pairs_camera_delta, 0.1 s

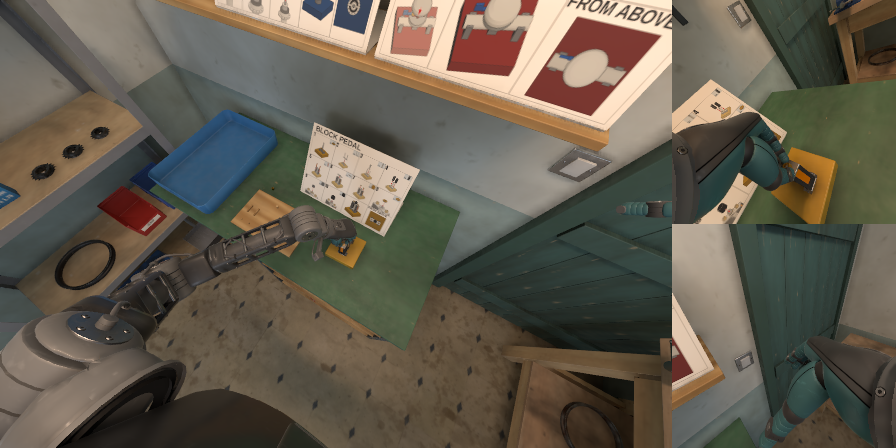R 415 -17 268, 0 -15 99, 100 1 0, 96, tips 15 -12 123, 21 106 124, 4 106 125, -13 107 122. L 25 63 754, 0 44 90, -93 33 -16, 1, tips 16 -36 124, 16 -59 124, 7 -44 71, -10 -40 63. Base. Head 31 64. Camera 846, 0 -44 -90

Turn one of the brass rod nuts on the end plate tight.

R: position x=+0 y=+0 z=+0 | L: rotation rx=+0.0 ry=+4.4 rz=+9.0 grip=-1 thumb thumb_x=+0 thumb_y=-6 thumb_z=-1 index index_x=+0 index_y=+4 index_z=-1 middle middle_x=+0 middle_y=+0 middle_z=-2 ring ring_x=+0 ring_y=+0 ring_z=-3
